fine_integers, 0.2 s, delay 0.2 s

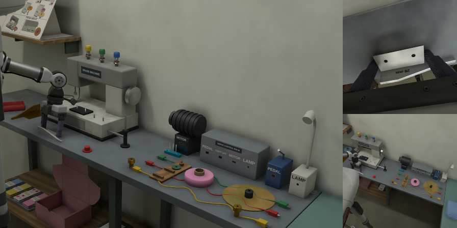R 662 100 14, -20 5 -98, -24 -97 0, 94. Base. Camera -691 -1049 708, 86 38 -33, 42 -91 5
66248,10029,1385,-30804,3703,3133,9448,0,0,0

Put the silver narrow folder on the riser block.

66564,10310,4653,-30389,5635,3089,8848,2,12,1
